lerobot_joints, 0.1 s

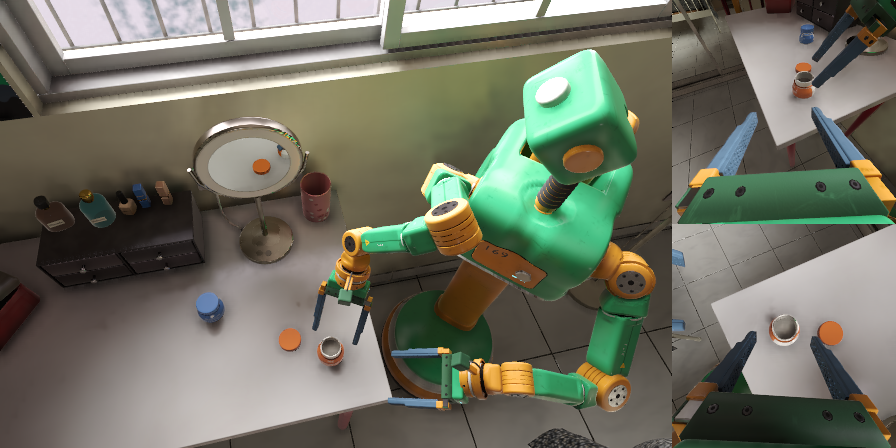R joints 131 -21 140 131 114 56 -126, 387 -233 77, 50 12 -86, 24 -97 1, 80. L joints 39 24 -49 111 -126 56 -5, 403 -78 94, 36 -78 -51, -91 -42 1, 80. Torso joints 669. Camera 652 -88 987, -46 -27 -85, -55 84 3
{"right_j1.pos": 130.8, "right_j2.pos": -21.0, "right_j3.pos": 139.9, "right_j4.pos": 131.4, "right_j5.pos": 113.6, "right_j6.pos": 56.1, "right_j7.pos": -126.2, "right_grip.pos": 100, "left_j1.pos": 39.0, "left_j2.pos": 24.2, "left_j3.pos": -48.8, "left_j4.pos": 111.2, "left_j5.pos": -125.8, "left_j6.pos": 55.9, "left_j7.pos": -5.4, "left_grip.pos": 100, "t1.pos": 669.0}

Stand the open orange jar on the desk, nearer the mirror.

{"right_j1.pos": 129.2, "right_j2.pos": -20.1, "right_j3.pos": 141.4, "right_j4.pos": 129.7, "right_j5.pos": 115.4, "right_j6.pos": 54.8, "right_j7.pos": -127.0, "right_grip.pos": 100, "left_j1.pos": 39.0, "left_j2.pos": 24.2, "left_j3.pos": -48.8, "left_j4.pos": 111.1, "left_j5.pos": -125.8, "left_j6.pos": 56.0, "left_j7.pos": -5.4, "left_grip.pos": 100, "t1.pos": 668.9}
